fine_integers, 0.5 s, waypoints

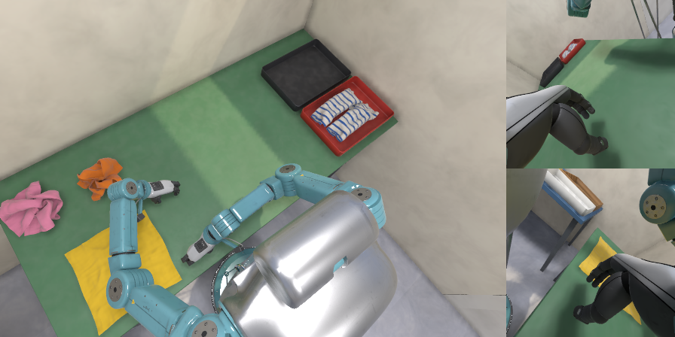R 264 148 874, 0 0 -100, 8 100 0, 50, tips 15 14 124, 21 80 125, 4 79 125. L 513 125 872, 0 -1 -100, 8 100 -1, 50, tips 15 -14 124, 21 -79 126, 4 -79 125. Base. Camera 140 183 1939, 23 -34 -91, -62 -77 13
26406,14805,87365,1277,31386,12,4990,1514,1441,12407,2092,7958,12544,401,7904,12512,51328,12510,87203,1254,31377,-81,4999,1523,-1440,12441,2098,-7933,12564,399,-7945,12536,0,0,0

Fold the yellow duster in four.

26357,14724,87355,1277,31384,20,4996,1528,1428,12406,2088,7946,12575,398,7969,12481,51295,12465,87207,1256,31375,-73,5015,1530,-1425,12441,2094,-7942,12562,403,-7952,12531,966,14238,16
